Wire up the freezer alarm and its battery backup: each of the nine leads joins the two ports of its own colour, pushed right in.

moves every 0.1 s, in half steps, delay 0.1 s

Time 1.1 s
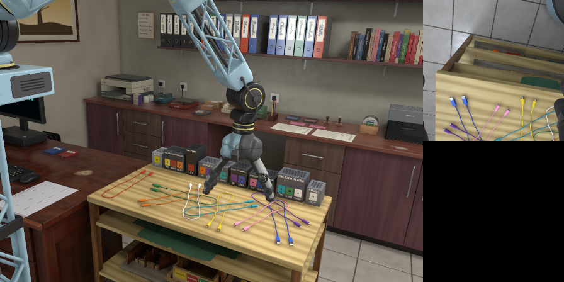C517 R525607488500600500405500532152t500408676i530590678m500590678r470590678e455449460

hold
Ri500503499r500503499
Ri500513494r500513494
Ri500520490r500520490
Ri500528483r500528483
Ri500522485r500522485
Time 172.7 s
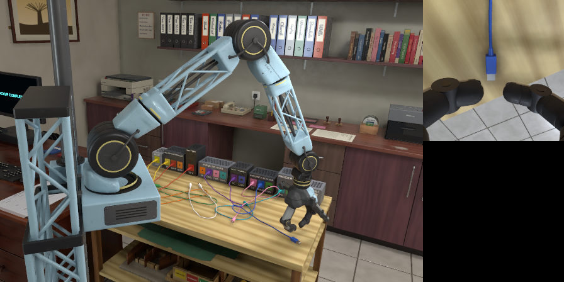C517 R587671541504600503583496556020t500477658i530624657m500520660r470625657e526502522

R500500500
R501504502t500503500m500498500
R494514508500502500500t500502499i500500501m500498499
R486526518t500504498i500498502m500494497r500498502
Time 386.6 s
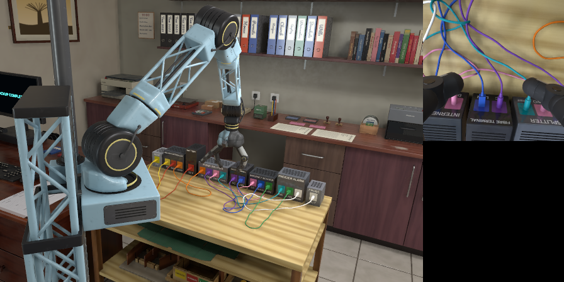C517 R529645624501600502409500541067t500453672i530625657m500544673r470624657e505493545

R556478410498504501500t500501499
R554478410e505474443
R557478412498504501500e503476443
R555480412e507480442
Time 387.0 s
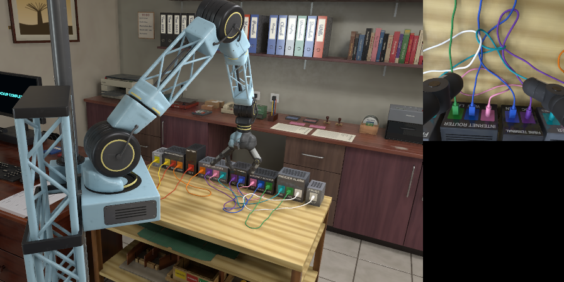C517 R541641606500600502410500543066t500454672i530625657m500544673r470624657e507488532

R551480415496504501500
R547482423
R542484435
R536488442498502501500
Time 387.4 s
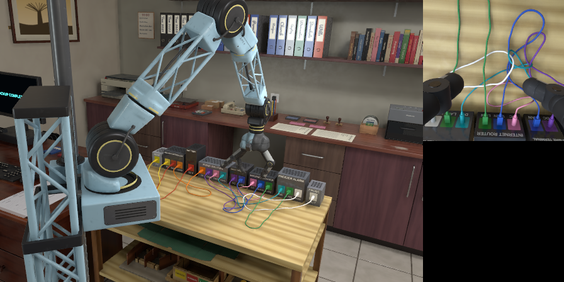C517 R551637590500600501410500544066t500454672i530625657m500544673r470624657e508484521

R530490452
R523490463
R514494475499502498500
hold
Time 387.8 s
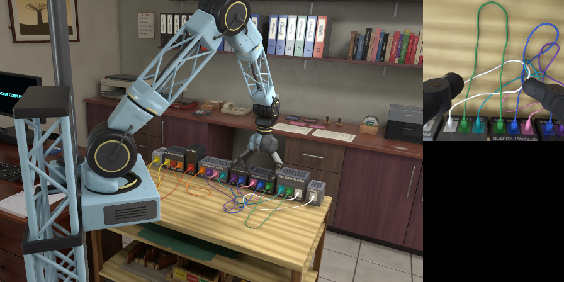C517 R556635582500600500411500545066t500454671i530625657m500544673r470624657e509483516

R501500498
hold
hold
hold
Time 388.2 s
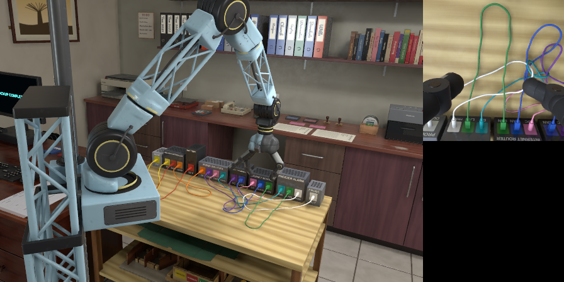C517 R556635581500600500411500546066t500454671i530625657m500544673r470624657e508483516

hold
hold
hold
hold
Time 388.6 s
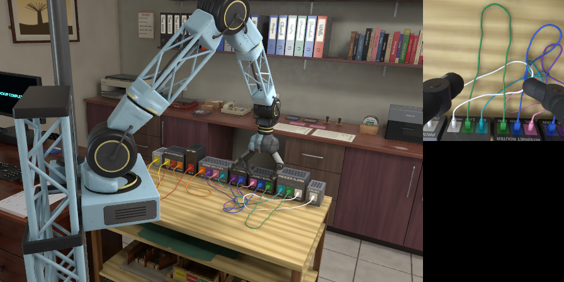C517 R556635581500600500411500546066t500454671i530625657m500544673r470624657e508483516

hold
hold
hold
hold
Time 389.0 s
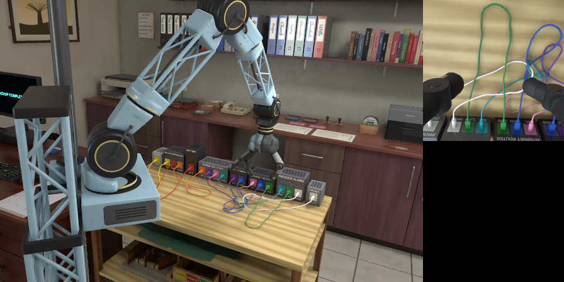C517 R556635581500600500411500546066t500454671i530625657m500544673r470624657e508483516

done
